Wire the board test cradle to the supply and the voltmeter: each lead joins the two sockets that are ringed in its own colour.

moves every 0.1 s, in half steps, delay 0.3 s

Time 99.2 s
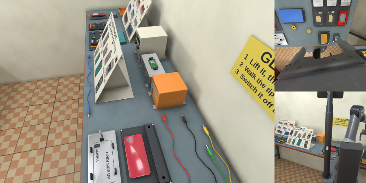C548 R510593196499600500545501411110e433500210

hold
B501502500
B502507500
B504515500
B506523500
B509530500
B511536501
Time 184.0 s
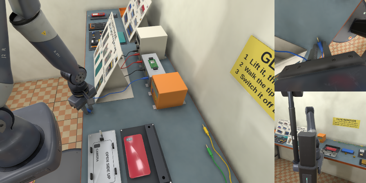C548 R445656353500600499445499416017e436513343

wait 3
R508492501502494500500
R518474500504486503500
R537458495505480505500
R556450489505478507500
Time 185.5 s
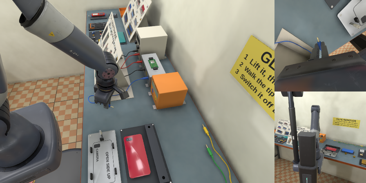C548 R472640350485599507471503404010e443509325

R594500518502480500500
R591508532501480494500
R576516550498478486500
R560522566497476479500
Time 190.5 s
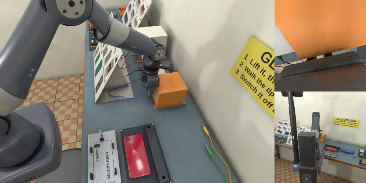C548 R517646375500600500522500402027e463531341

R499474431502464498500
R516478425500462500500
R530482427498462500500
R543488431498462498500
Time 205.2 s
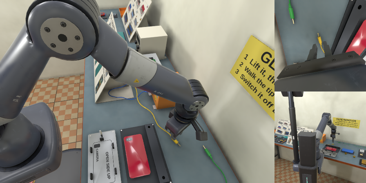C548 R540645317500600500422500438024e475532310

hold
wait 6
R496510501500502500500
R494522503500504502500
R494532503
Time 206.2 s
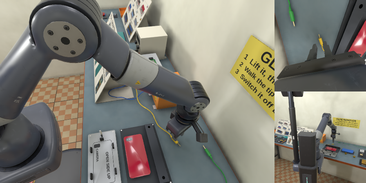C548 R541645317500600500420501440024e475533310

R496534501
R496532499
R498526500
R498520500
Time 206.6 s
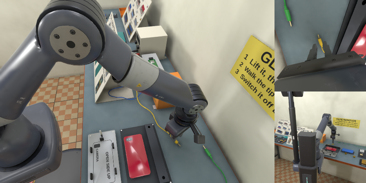C548 R540650318499600500419500442024e477535310

R498512500
R498506500
hold
hold
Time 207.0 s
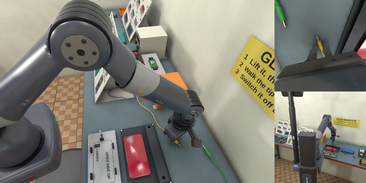C548 R540656318499600500419500442024e479538311

R498502498500502500476
hold
hold
hold
hold
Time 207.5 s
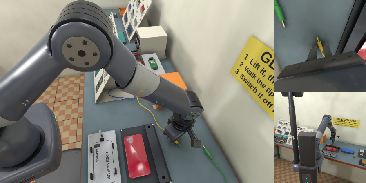C548 R540656318499600500419500442020e479539311

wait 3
R498488502500492500500
R495474505498482500500
R488458515500476500500
R479450523500470500500
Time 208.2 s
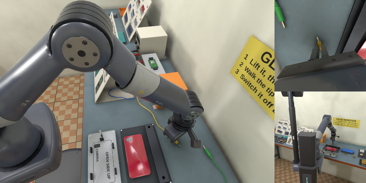C548 R540656318499600500418500442010e479539311

R471446535500464500500
R464450546502462500500
R461458551502462502500
R459466555502462502500
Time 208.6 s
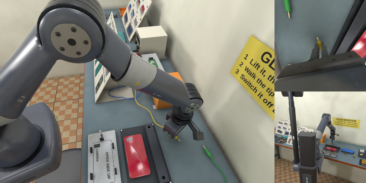C548 R538649321500600500429500429010e475533312

R456474557502462500500
R456482559502462500500
R458494557502464500500
R458504557502462500500
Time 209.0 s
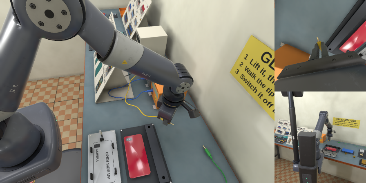C548 R530640331499600500452500412010e468525317

R456514561500462500500
R457520563500464500500
R460526561500466500500
R464526556498468498500
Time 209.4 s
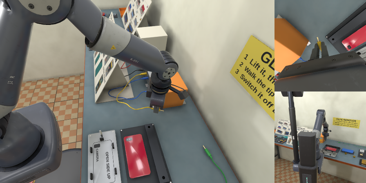C548 R521638344499600501479501402010e462522323

R474522545498472498500
R484516530500478498500
R494512515500484500500
R497506506500490500500
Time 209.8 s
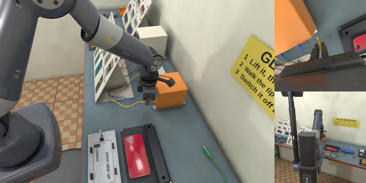C548 R512644357499600500505500400010e460523331

R500502500
hold
hold
hold
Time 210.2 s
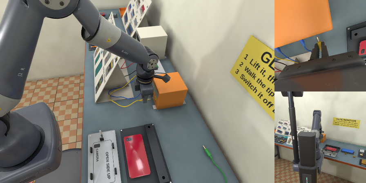C548 R510646362500600499518499402010e460525334

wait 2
R508496499500498500500
R516494500
R520496501500500500500
R522498503
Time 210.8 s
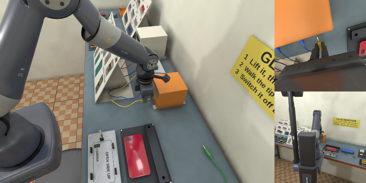C548 R511647362500600500519500402010e461525334

R524498503
R524498503
R526498503
R530496502
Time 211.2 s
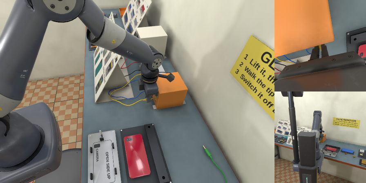C548 R515646363500600499519500402010e462527334

R528496502
R530496504
R524496503
hold
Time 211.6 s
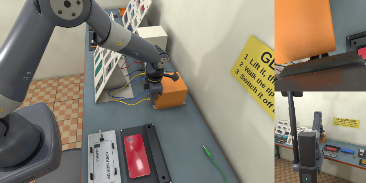C548 R519646364498600499519500402010e465530335

hold
R510496499
R498498498
R497496496
R497496496
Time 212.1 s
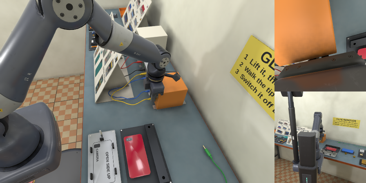C548 R520646364497600499519499402010e466531335

hold
hold
R499496496500500500514
hold
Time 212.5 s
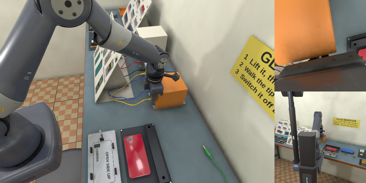C548 R520646364500600500519500402010e465529335

hold
hold
hold
hold
hold
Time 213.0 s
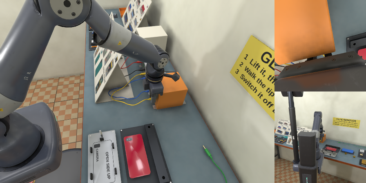C548 R520646363500600500519500402024e465529335

hold
R497490496500492500515
R495482491500484500500
R496476483500476498500
R497472473500470498500
R501468462500466500500
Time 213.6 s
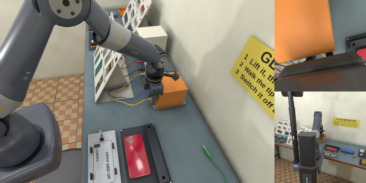C548 R519645363500600500523500403034e465529334

R510468453500464500500
R521474444500462500500
R530480443500462500500
R540484443500462500500
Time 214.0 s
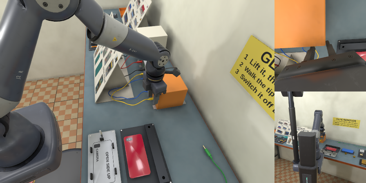C548 R520639357500600500545500411039e462524331

R548488442500460500500
R554494441500460500500
R558498441500462500500
R562502442498462500500
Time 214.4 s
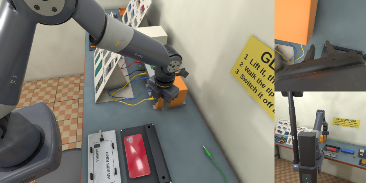C548 R527635345500600501569500427039e463523324

R562504442498462500500
R562508440498462500500
R560510439500460498500
R558512443500460498500
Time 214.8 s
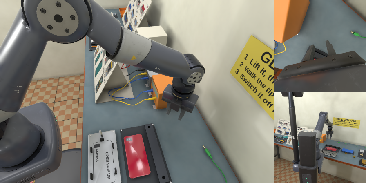C548 R541635332500600500587501450039e470528318

R554512444498462500500
R549514446498462500500
R545516447500462498500
R540518453500462498500
